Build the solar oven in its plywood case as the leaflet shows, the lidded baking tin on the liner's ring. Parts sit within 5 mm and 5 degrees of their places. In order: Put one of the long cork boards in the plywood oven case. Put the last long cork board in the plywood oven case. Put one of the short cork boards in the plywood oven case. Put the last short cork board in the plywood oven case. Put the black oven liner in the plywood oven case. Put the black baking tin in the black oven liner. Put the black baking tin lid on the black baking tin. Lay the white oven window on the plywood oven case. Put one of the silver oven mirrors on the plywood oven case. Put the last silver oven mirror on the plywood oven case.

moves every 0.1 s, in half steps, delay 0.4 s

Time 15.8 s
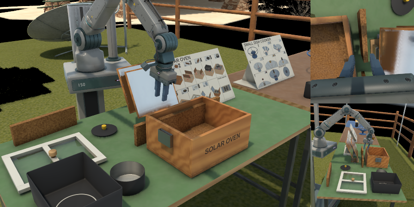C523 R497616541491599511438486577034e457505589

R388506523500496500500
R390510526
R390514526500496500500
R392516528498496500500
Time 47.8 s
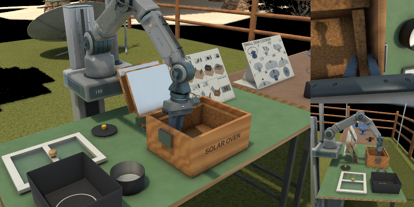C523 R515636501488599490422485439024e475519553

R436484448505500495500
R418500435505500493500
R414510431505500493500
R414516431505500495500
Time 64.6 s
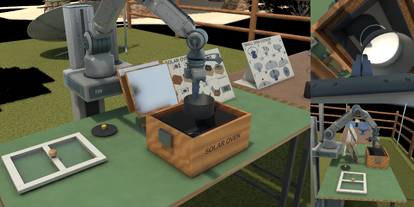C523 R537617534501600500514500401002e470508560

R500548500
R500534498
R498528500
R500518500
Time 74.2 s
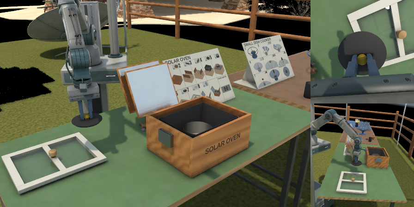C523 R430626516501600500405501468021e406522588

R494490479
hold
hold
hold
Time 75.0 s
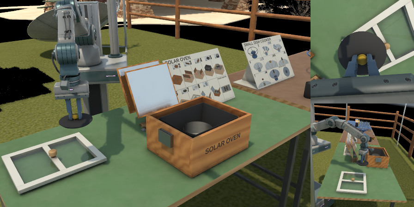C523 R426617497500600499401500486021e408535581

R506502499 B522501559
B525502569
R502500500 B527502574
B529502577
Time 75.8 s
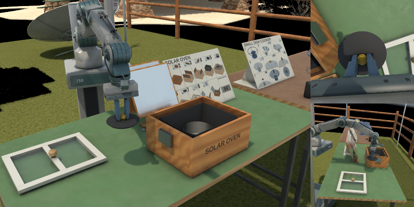C523 R474617496500600499407500462021e432535573

R496498499 B516501542
B511501527
R496498499 B505501513
R496498497
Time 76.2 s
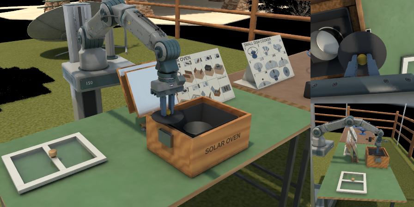C523 R515617505500600499418500443021e461535571

hold
hold
hold
hold
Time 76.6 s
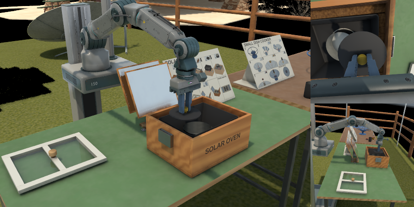C523 R524617508500600499421500438021e467535572

R521506518497500504500 B500500500
R542512538495500507500
R558520551492498511500
R556524550490498510500
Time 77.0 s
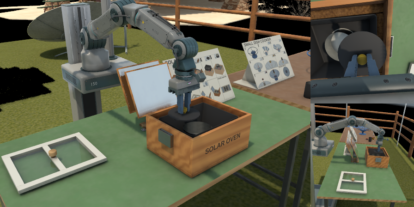C523 R523617508501600499421500439021e467535571

R544538538490498510500
R532550528492500511500
R520558516494500511500
R511554508495500507500
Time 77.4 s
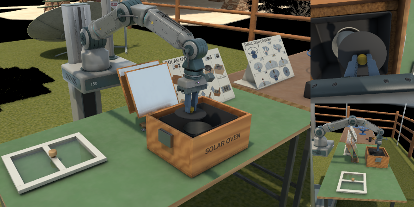C523 R533621516494600494422492438021e475536577

R504544503495500503500
R500532502
R505518505
R509508508503500496500
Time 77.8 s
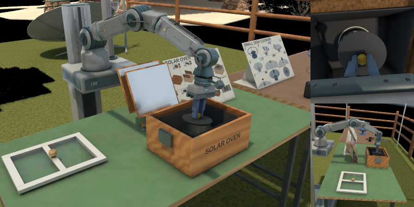C523 R538630520488599490423484439021e482542580

R505506505508500489500
R500510500513500484500
R496512497515500482500
R496510497513500484500
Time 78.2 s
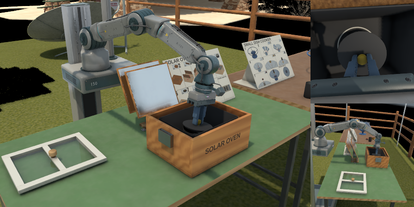C523 R539636521487599488423483439021e484546580

R498508498
R499506496503500496500
R500514498
R500520498
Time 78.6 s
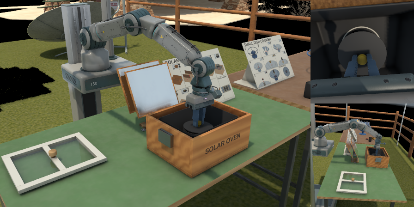C523 R539638521498600497421497438021e480546577

R500530500
R500536500
R500538500
hold
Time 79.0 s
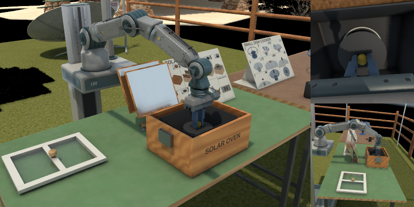C523 R539639521501600499421500438021e478546575

hold
R500516500
R500500500
R500498500
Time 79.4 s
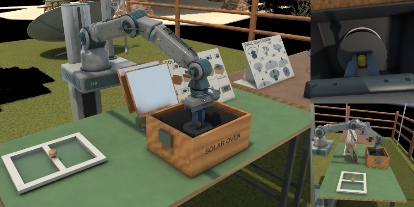C523 R539640521501600499421500438021e478547575

R500498500500500502513
hold
hold
hold
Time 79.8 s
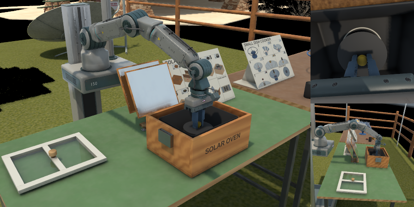C523 R539639521501600499421500438021e478547575

R500496500
R500478500
R500454500
R500434500
R496426501
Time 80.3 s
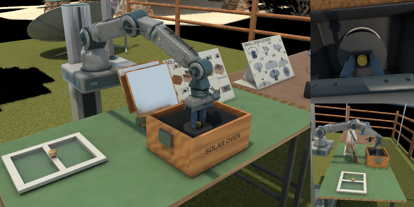C523 R539639521500600499421500438034e478547575

R486432500500506500500
R470444495500512500530
R439462488502522500500
R410474482502530500500
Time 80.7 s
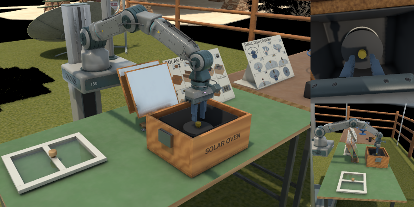C523 R539627521500600499421500438034e477540576

R392482481500534500500
R389486483500534500500
R389494483500534500500
R387500483500534500500
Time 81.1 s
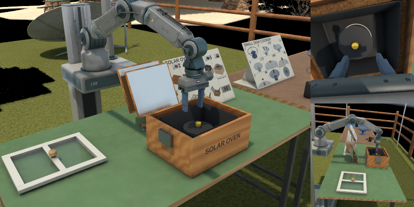C523 R528619519500600500414500450064e469529577

R387506485500536500500e444466496
R389510485502538500500
R391516485502538500500
R391518487500538500500
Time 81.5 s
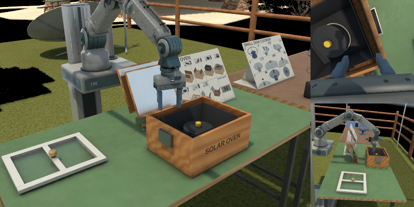C523 R505617515501600499404500472064e458518578

R390522489500538502500
R390524489500538502500
R392528490502538500500
R392530490500538500500
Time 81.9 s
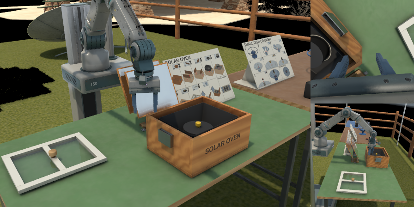C523 R485620512501600500400501495064e449514577

R392530490500538500500
R394530490500538500500
R394532490500538500500
R394534490500538500500
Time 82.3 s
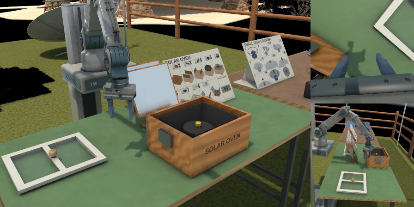C523 R460626509500600500403500526064e439511575

R392534490500538500500
R395534488500538500500
R395536488500536502500
R399538487500532502500
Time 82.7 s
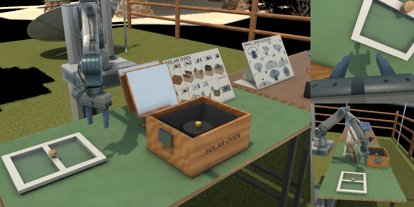C523 R440631508501600500412501548064e433513572

R409536488500528500500
R421532486500522500500
R435528489500518500500
R449524491500512500500
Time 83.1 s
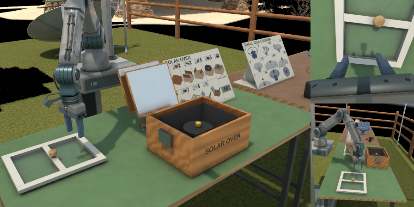C523 R416640505500600500430500571064e422519566

R470514495500508500500
R489506496
hold
R502500500
